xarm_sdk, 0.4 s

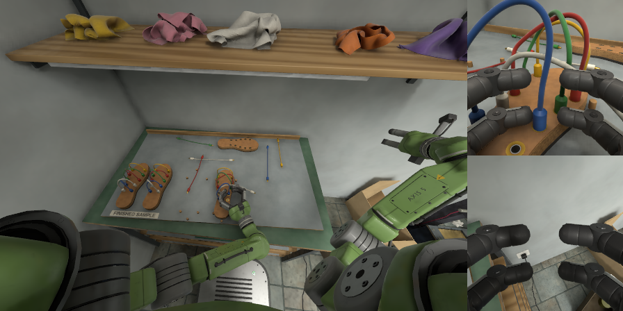R 521 -556 330, 74 -34 -58, -42 -91 0, 22, tips 19 -19 131, 18 19 130, -18 19 131, -18 -19 131. L 431 48 65, 86 50 -1, 50 -86 1, 21, tips 19 18 130, 18 -19 130, -18 -18 131, -18 19 131. Base. Camera 108 1 725, 62 4 -78, 6 -100 0
right.set_servo_cartesian([520.7, -556.0, 329.7, -179.6, -54.8, -24.9])
right.set_gripper_position(146)
right.move_thumb(18.6, -18.8, 130.6)
right.move_index(18.4, 18.8, 130.4)
right.move_middle(-18.4, 18.6, 130.7)
right.move_ring(-18.4, -18.8, 130.7)
left.set_servo_cartesian([431.0, 48.1, 64.6, 142.7, -89.5, 67.6])
left.set_gripper_position(141)
left.move_thumb(18.7, 18.2, 130.5)
left.move_index(18.4, -18.7, 130.4)
left.move_middle(-18.4, -18.0, 130.7)
left.move_ring(-18.4, 18.9, 130.6)
base.move(0.0, 0.0, 0.0)

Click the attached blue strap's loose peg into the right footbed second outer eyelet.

right.set_servo_cartesian([520.7, -555.3, 329.9, -179.7, -54.8, -24.9])
right.set_gripper_position(147)
right.move_thumb(18.7, -18.9, 130.7)
right.move_index(18.4, 18.7, 130.5)
right.move_middle(-18.4, 19.2, 130.4)
right.move_ring(-18.4, -19.0, 130.4)
left.set_servo_cartesian([412.2, 40.7, 72.6, 162.6, -89.5, 47.5])
left.set_gripper_position(142)
left.move_index(18.4, -19.0, 130.4)
left.move_middle(-18.4, -24.4, 132.8)
left.move_ring(-18.4, 19.0, 130.9)
base.move(-0.1, 0.1, 0.0)
